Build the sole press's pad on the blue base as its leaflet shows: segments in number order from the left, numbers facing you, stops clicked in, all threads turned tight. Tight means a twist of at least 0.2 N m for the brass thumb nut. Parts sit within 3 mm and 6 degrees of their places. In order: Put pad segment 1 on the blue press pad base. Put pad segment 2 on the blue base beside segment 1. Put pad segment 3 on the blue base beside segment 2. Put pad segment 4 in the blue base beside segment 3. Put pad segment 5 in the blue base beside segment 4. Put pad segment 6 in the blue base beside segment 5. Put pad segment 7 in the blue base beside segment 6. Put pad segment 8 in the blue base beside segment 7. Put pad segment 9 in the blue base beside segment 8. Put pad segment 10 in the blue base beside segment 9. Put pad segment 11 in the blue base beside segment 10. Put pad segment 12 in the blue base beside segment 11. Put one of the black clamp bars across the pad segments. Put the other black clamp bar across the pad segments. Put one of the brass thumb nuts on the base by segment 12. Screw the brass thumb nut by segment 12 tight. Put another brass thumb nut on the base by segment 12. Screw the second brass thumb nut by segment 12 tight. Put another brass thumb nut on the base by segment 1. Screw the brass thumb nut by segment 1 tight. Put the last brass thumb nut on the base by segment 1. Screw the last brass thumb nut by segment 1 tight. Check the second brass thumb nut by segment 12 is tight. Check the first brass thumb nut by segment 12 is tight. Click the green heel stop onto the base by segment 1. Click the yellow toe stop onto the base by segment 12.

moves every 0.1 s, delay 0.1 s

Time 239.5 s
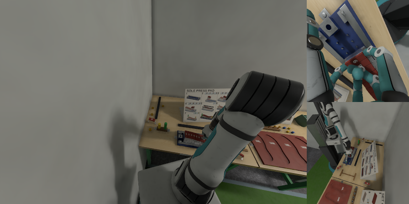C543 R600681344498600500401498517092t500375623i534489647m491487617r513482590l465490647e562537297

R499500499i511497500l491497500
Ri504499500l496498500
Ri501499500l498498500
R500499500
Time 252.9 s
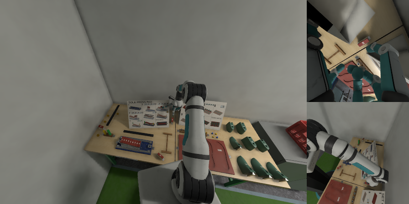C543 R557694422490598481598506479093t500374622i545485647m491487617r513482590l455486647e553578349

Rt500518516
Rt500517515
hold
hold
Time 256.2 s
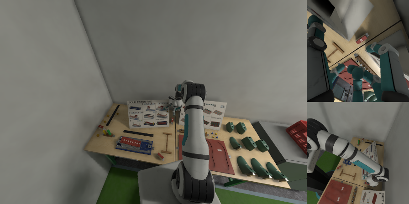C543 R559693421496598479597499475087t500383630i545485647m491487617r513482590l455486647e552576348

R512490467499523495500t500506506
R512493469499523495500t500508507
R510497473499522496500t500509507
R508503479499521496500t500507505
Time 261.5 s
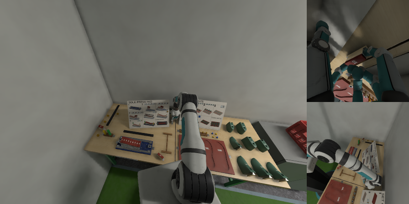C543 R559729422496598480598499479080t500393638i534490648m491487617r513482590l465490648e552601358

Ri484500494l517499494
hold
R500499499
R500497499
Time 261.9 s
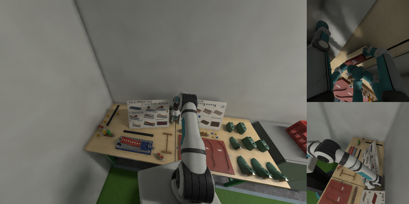C543 R559729422496598480598499479080t500393638i534490648m491487617r513482590l466489648e552601358

R501489498500504499500
R501478497500510498500
R503467496501520496500
R505461493502530495500
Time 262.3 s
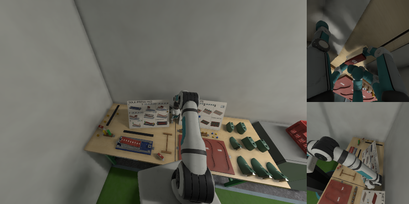C543 R559723421496598480595497468080t500393638i534490648m491487617r513482590l466488647e552597357

R506459491502536494500
R507460488502536494500
R509462483503529495500
R511464478504519497500
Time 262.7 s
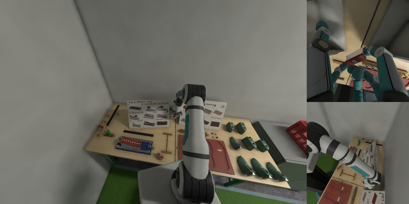C543 R562706417496599486566492425080t500393638i534490648m491487617r513482590l466488647e553580350

R510470475503506498500
R508477475502495499500
R503485477502486501500
R496491479503481501500
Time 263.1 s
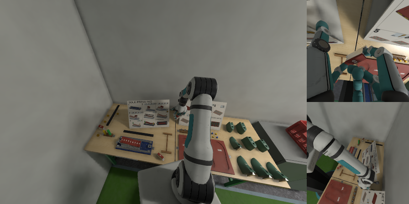C543 R566694408498600492562495422080t500393638i534490648m491487617r513482590l466488647e554564340

R490495481502479501500
R486497483502477501500
R483499483502474501500
R479501482502471501500
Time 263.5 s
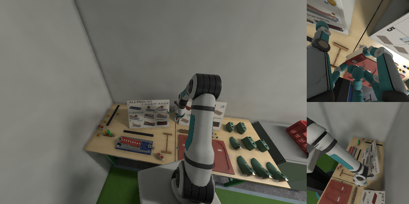C543 R561693400498600495585499447080t500393638i534490648m491487617r513482590l466488647e552557333

R473503480503466502500
R468504479503462502500
R466504479503460501500
R465505480503460500500
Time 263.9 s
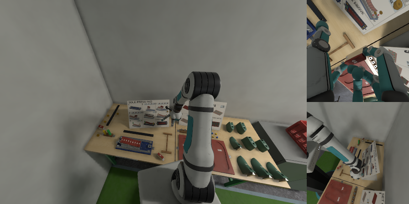C543 R549694391498600498600501498080t500393638i534490648m491487617r513482590l466488647e547552329

R465507480503460500500
R465507481503460500500
R464507482503461500500
R464507483503461500500
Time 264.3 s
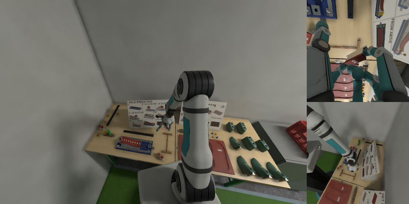C543 R533698383499600503583499556080t500393638i534490648m491487617r513482590l466488647e539550326

R464507483503460499500
R464508482503460498500
R464508482503461498500
R464508482503461498500
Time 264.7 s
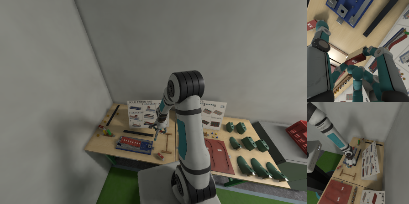C543 R517702376499600506535494594080t500393638i534490648m491487617r513482590l466488647e531550325

R464509482503461498500
R465509482503461497500
R466509482503460496500
R466509482503460495500
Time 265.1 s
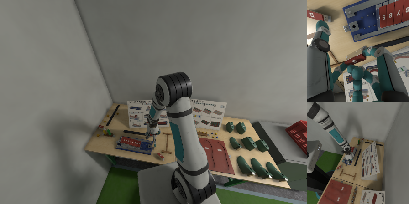C543 R500706369499599511475489596080t500393638i534490648m491487617r513482590l466488647e521551323

R466510482503461495500
R467512482502461495500
R470514482502461494500
R473515482503463493500
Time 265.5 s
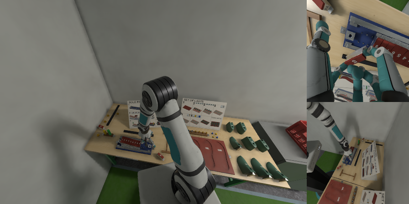C543 R485711361500599514423491563080t500393638i534490648m491487617r513482590l466488647e509554321

R478516484503468493500
R484516486503474494500
R490515490502483496500
R495511495501490498500
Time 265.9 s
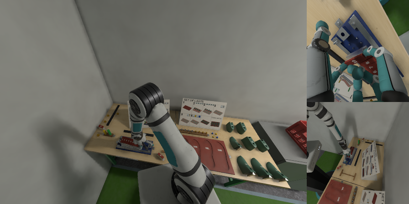C543 R476719355503598519403498523080t500393638i534490648m491487617r513482590l466488647e498560320

R499505498
R501501499
R501499499500500500500
hold
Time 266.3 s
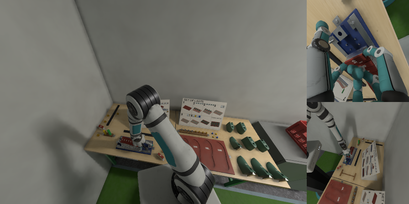C543 R475721354503598520401500517080t500393638i534490648m491487617r513482590l466488647e495563320

hold
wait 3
R503499500
hold
hold
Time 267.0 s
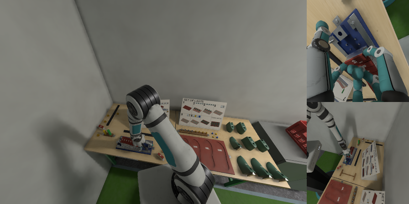C543 R476721354503598520401500517080t500393638i534490648m491487617r513482590l466488647e495563320

hold
R501500499500499500500
R500502499499497501500
R500503499498497502500
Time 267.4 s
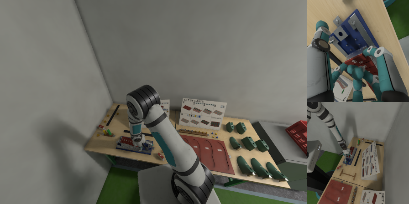C543 R476722354503598520401500516080t500393638i534490648m491487617r513482590l466488647e495563321

R501504499
R501504499
R501504499
R501503499
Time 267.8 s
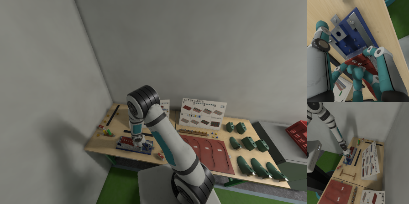C543 R475724354501598518401498514080t500393638i534490648m491487617r513482590l466488647e495564322

R501504499
R501504499
hold
hold
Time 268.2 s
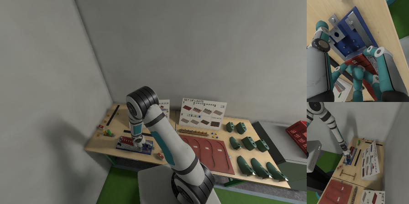C543 R475726354501598518401498514080t500393638i534490647m491487617r513482590l466488647e494566323

Rt500501501i508497500l492497500
Rt500500499i509497500l491497500
Ri509497500l491497500
Rt500500499i510497500l490497500
Ri505498499l495499499
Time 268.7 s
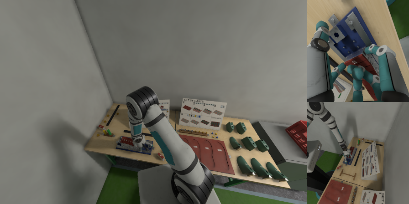C543 R475726354501598518401499514080t500394638i541487647m491487617r513482590l459486647e494566323

Ri502499499l498500499
hold
Rt500499500i499500500l501501500
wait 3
R502488499500501501500
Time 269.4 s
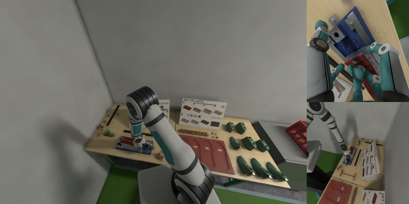C543 R475726354501598518401498514081t500392638i545485647m491487617r513482590l455485646e494566323

R503476498500503501500
R508469494498510503500
R513467489497518504500
R520469483495524505500
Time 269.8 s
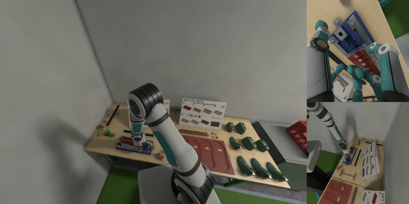C543 R477717353500599517402496521081t500392638i545486647m491487617r513482590l455485646e499559319

R527475476494530507500
R529483475493533507500
R527491477493533506500
R524495482492534505500
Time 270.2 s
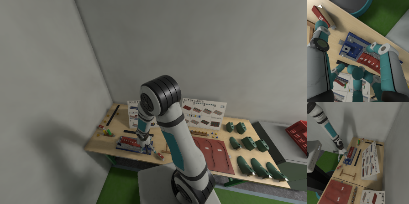C543 R486706344496599510421491561081t500392638i545485647m491487617r513482590l455486646e510548312

R522497488491537504500
R522499492490539504500
R525500493489539503500
R530499494489537502500
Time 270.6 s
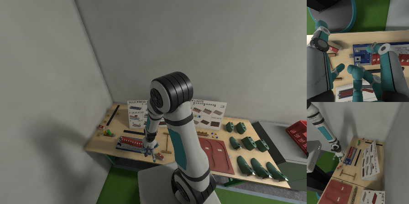C543 R496705338492600500466498594081t500392638i545485647m491487617r513482590l455486646e518545313

R537499494490535501500
R540500498491532500500
R536501506492528499500
R529503511492524498500
